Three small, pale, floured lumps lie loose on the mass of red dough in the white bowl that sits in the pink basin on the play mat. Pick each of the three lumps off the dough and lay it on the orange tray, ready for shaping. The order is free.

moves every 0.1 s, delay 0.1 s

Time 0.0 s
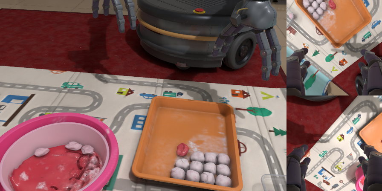C534 R477577482500600500559500420151t522413676i522587676m478587676r478413676e477528589 L576590431500600500441500580152t522588676i522412676m478412676r478588676e613541531

R500501500 L500501500
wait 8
R499501502 L498501500t500499500i500501500m500501500r500499500
R496501509 L490499498499502500500t500491500i500509500m500509500r500491500
R493501517 L480498495498504500500t500488500i500512500m500512500r500488500
R489501527 L467496491497506500500t500489500i500511500m500511500r500489500
R485501534 L457495489496508500500t500492500i500511500m500511500r500489500
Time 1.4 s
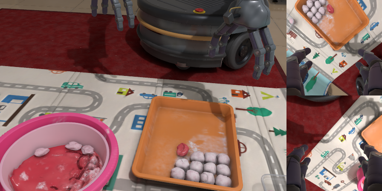C534 R475577487500600500560500420151t522413676i522587676m478587676r478413676e476529593 L570589430500600498444502583136t522578676i522422676m478422676r478578676e612541529

R484501537 L451494488496509500500t500495500i500511500m500511500r500489500
R484501538 L450494488496510500500t500495500i500511500m500511500r500489500
R483501538 L449494488496510501500t500494500i500511500m500511500r500489500e485502475
R483502538 L449494488495509501500t500493500i500511500m500511500r500489500
R484502538 L449494488495509500500t500492500i500511500m500511500r500489500
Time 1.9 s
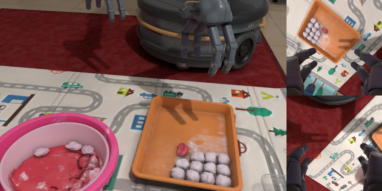C534 R466576508500600499560499420151t522413676i522587676m478587676r478413676e473530613 L543585423499600491459508591110t522568676i522438676m478438676r478562676e604543517

R484501538 L450494488496510500500t500492500i500512500m500512500r500489500
R484501537 L450494488496510500500t500491500i500512499m500512499r500488499
R485501535 L450494487495509500500t500491499i500512493m500512493r500488493
R488501528 L449493487495509500500t500491500i500512487m500512487r500488488
R491501519 L449494488495510500500t500491500i500512482m500512482r500488482
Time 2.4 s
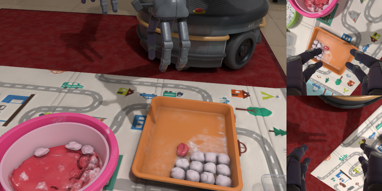C534 R457576528500600499560500420151t522413676i522587676m478587676r478413676e471526633 L515581416499598483476517596078t522554676i522457672m478457672r478543672e590542503

R496502510 L450494488495510500500t500488493i500504492m500504492r500496492e474492476
L450494488495509500500t500488488i500503492m500503492r500497492e473490476
L450494487495509499500t500488483r500499496
L449494488495510499500t500490490i500503498m500503498r500497498
L449494488496510499500t500490499i500512494m500512494r500487494
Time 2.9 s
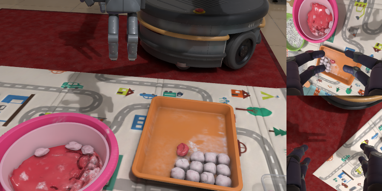C534 R456577532500600500560500420151t522413676i522587676m478587676r478413676e471524638 L484577408497596474497526596049t522534660i522467656m478467656r478533657e570535488

L450494488496509499500t500501501i500500499m500500499r500500499
L451494489495509499500t500500496i500500499m500500499r500500499
L455495490495508500500t500503494i500494502m500494502r500506502
L465497492497506500500
L476498495498505500500
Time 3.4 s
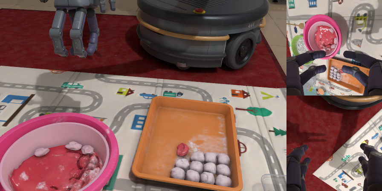C534 R456577532500600500560500420151t522413676i522587676m478587676r478413676e470524638 L461574402496594467511533594045t522533657i522468655m478468655r478531656e555526481

L488500498
Lr500501500
hold
hold
hold
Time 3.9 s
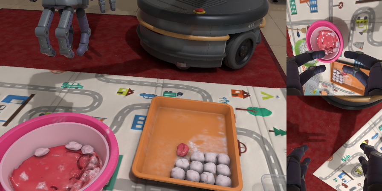C534 R456577532500600500560500420151t522413676i522587676m478587676r478413676e470524638 L456573401495594466514534593047t522534656i522467656m478467656r478533656e550523480

hold
L500502500
R500502500
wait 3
R500500500 L500502500
L500504500
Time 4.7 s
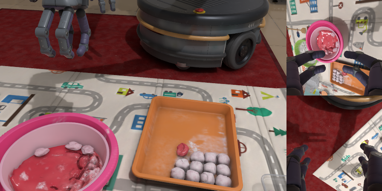C534 R456577532500600500560500420151t522413676i522587676m478587676r478413676e471525638 L456573401495594466514534593047t522534656i522467656m478467656r478533656e550523480

Re500506499 L500506501e501505498
Re499510499 L500509501e501510498
Re497511498 L500512500e500512499
Re497512498 L500514499e500513500
Re497514497 L500516500e500516500
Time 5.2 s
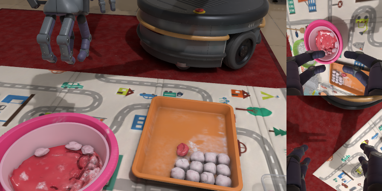C534 R456577532500600500560500420151t522413676i522587676m478587676r478413676e470528638 L456578401495594466514534593047t522534656i522467656m478467656r478533656e550527480

R500500500e496516496 L500518500e500518500
Re496518496 L500520500e500519499
Re496519495 L500521500e500520499
Re496519494 L500521500e500521500
Re495519494 L500521500e500521500
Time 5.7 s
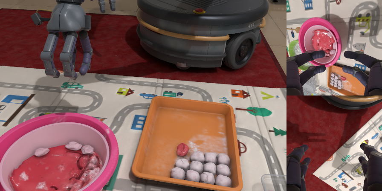C534 R456577532500600500560500420151t522413676i522587676m478587676r478413676e468537636 L456588401495594466514534593047t522534656i522467656m478467656r478533656e550537480

Re495519493 L500522500e500521500
Re496519493 L500522500e500521500
Re496519493 L500520500e500520500
Re496517493 L500519500e500518500
R500502500e493512495 L500517500e500516500
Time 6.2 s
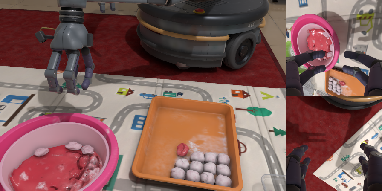C534 R456577532500600500560500420151t522413676i522587676m478587676r478413676e466548633 L456599401495594466514534593047t522534656i522467656m478467656r478533656e550548480

Re489506497 L500516500e500515500
Re488502499 L500513500e500513500
Re490501500 L500511500e500510499
L500508500e500507499
L500506500
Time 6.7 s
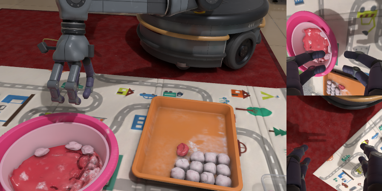C534 R456577532500600500560500420151t522413676i522587676m478587676r478413676e461551632 L456606401495594466514534593047t522534656i522467656m478467656r478533656e550556480

hold
L500501500
hold
hold
L499511496
L498521491
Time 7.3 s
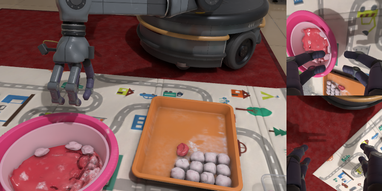C534 R456577532500600500560500420151t522413676i522587676m478587676r478413676e461552632 L456607401495594466514534593047t522534656i522467656m478467656r478533656e550557480

L497527489
L497528488
L498526490
L498520492
L498517494
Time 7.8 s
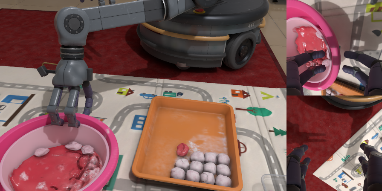C534 R456577532500600500560500420151t522413676i522587676m478587676r478413676e461552632 L455621395496594466514534593047t522534656i522467656m478467656r478533656e546553478

L499515495
L500509497
L500504499
hold
hold
L501501506
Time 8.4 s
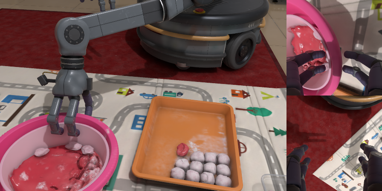C534 R456577532500600500560500420151t522413676i522587676m478587676r478413676e461552632 L455626393495594466514534593047t522534656i522467656m478467656r478533656e544551478

L502501512500501500500
L503501516
L503501518
L503502526500500500500
L504502533i500506498
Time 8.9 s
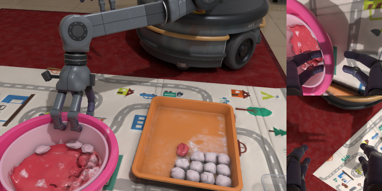C534 R456577532500600500560500420151t522413676i522587676m478587676r478413676e461552632 L456626399495594466514534593052t522534656i522462658m478464657r478533656e548556480

L504502536i500507497m500505498
L505502536i500508497m500506498
L505502537i500508497m500507498
L505502537i500509497m500507498e516514514
L504501537i500508497m500508498e519511506
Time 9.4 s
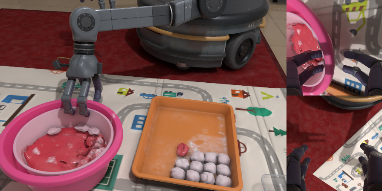C534 R456577532500600500560500420151t522413676i522587676m478587676r478413676e461552632 L458626416494594466514534593051t522533656i522464657m478464657r478533656e557565489

Re497497500 L505502536i500508497m500507498e521508499
L505502537i500507497m500507497e519506499
L505502536i500507497e516505502
L504502535i500506497e514505503
L504502532e511505505
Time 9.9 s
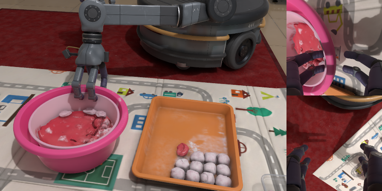C534 R456577532500600500560500420151t522413676i522587676m478587676r478413676e460551632 L461626434494594466514535593047t522534656i522468656m478467656r478533656e567569490

L503501525e509504503
L502501518e506501500
L501502510i500504498e504500499
L500501506
Li500503499
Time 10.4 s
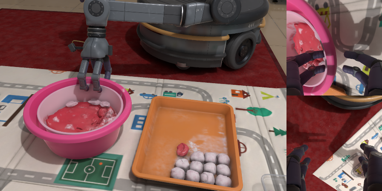C534 R456577532500600500560500420151t522413676i522587676m478587676r478413676e460551632 L463626445495594466514534593046t522534656i522469655m478468655r478533656e571570491

Lm500504499
L499501502
L499498497i500502499
L498493493m500503499
L498483493m500502499
L500474496i500498501m500498501
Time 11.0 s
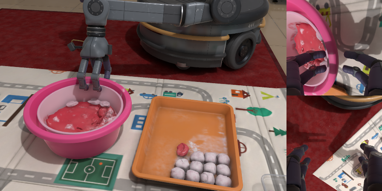C534 R456577532500600500560500420151t522413676i522587676m478587676r478413676e460551633 L462624444495594466515534593045t522534656i522470655m478470655r478533656e570570490

L500467499i500497501m500497501
L500466500
L500471500m500498501
L500479500
L500490500
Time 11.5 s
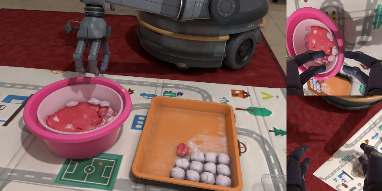C534 R456577532500600500560500420151t522413676i522587676m478587676r478413676e460551632 L462606443494594466514534593047t522533656i522467655m478468656r478533656e568569489

Lm500499500
hold
hold
Lm500506504r500494504
hold
Lm500507503r500493503
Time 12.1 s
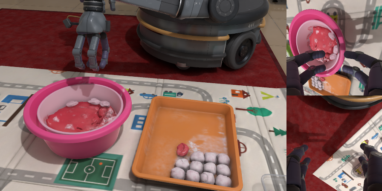C534 R456577532500600500560500420151t522413676i522587676m478587676r478413676e460551632 L462605443495594466514534593047t522534656i522467655m478469658r478531658e568569489

Lm500507503r500493503
Lm500507503r500493503
Lm500507503r500493503
Lm500507503r500493503
Lm500506503r500494503
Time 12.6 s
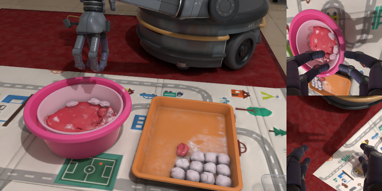C534 R456577532500600500560500420151t522413676i522587676m478587676r478413676e460551632 L462605443495594466514534593047t522533656i522467655m478480664r478520664e568569489

Lm500503503r500497503
Lm500500503r500500503
Lm500497504r500503504
Lm500496504r500504504
L500500500500499500500m500496504r500504504
L499500498502493501500m500496504r500504504
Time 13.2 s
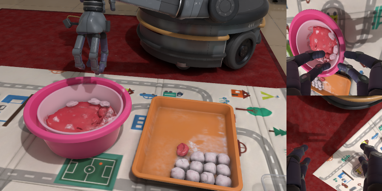C534 R456577532500600500560500420151t522413676i522587676m478587676r478413676e460551632 L462605443495594466514534593047t522533656i522467655m478480669r478520669e568569489

L498500495505487503500m500496504r500504504
L498499492508480504500m500495503r500505503e485497504
L498498490510475505500m500495503r500505503e481495505
L499499489510472505500e482494502
L498499489510472505500e483493501
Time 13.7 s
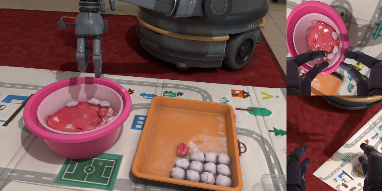C534 R456577532500600500560500420151t522413676i522587676m478587676r478413676e460551632 L462604440498597476485523596047t522534656i522467655m478473675r478527675e561567491

L498500490510472503500e480492502
L498500491510471501500
L499502490509471500500
L498503490509472500500
L498504491509472499500
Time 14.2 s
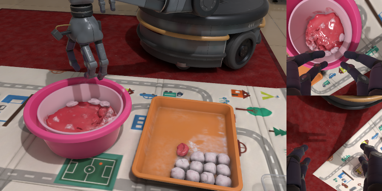C534 R456577532500600500560500420151t522413676i522587676m478587676r478413676e460551632 L461604435501600495435505576047t522533656i522467655m478471676r478529676e550563492

L498505491509472498500
L499508490509472497500
L499510490508473496500
L498509493506478497500
L499507495504485498500
